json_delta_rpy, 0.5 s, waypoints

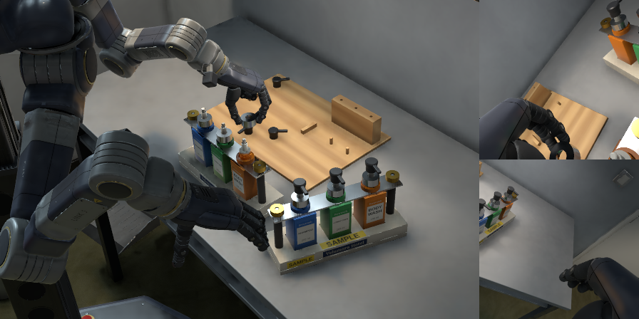R 271 -521 384, 0 0 -100, 98 20 0, 96, tips 15 -12 123, 21 106 124, 4 106 125, -13 107 122, -28 104 102. L 420 32 199, -1 0 -100, -100 -1 1, 27, tips 15 -25 125, 24 -67 125, 6 -67 126, -10 -43 56, -22 -42 51. Base. Camera 212 -1287 1160, 11 77 -63, 98 -19 -7

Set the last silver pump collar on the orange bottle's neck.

{"right": {"position": {"x": -0.3, "y": -0.6, "z": -0.4}}, "left": {"position": {"x": -19.8, "y": -51.6, "z": 9.1}, "rotation": {"roll": 0.2, "pitch": -0.2, "yaw": 7.2}, "grip": 0.13, "thumb": {"thumb_x": 1.2, "thumb_y": -17.4, "thumb_z": -4.3}, "index": {"index_x": -1.2, "index_y": 7.7, "index_z": -1.8}, "middle": {"middle_x": -0.2, "middle_y": 8.4, "middle_z": -3.1}, "ring": {"ring_x": -0.3, "ring_y": 0.6, "ring_z": 0.2}, "little": {"little_x": 0.4, "little_y": 0.0, "little_z": 0.0}}, "base": {"forward": -0.1, "left": 0.0, "turn_left": 0.0}}
